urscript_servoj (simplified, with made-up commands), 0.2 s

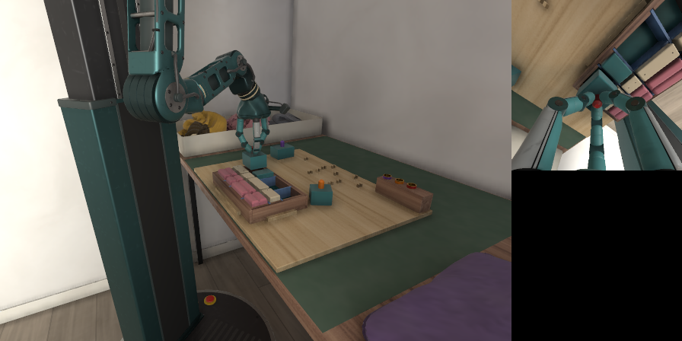R joints -91 -20 126 -15 -68 -157, 101 248 116, -1 1 -100, -36 -93 -1, 9, tips 0 -12 152, 12 7 152, -11 6 152. Torso joints 765. Base. Camera 488 -470 374, -44 82 -37, 89 46 -2
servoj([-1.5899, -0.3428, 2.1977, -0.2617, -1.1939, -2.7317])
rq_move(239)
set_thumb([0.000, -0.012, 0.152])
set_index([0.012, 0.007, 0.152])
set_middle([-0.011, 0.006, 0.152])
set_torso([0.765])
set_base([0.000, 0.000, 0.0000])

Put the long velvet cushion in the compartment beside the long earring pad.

servoj([-1.5908, -0.3462, 2.1694, -0.2660, -1.1636, -2.7219])
rq_move(255)
set_thumb([0.000, -0.001, 0.147])
set_index([-0.001, -0.001, 0.144])
set_middle([0.003, -0.002, 0.144])
set_base([0.000, 0.000, 0.0004])
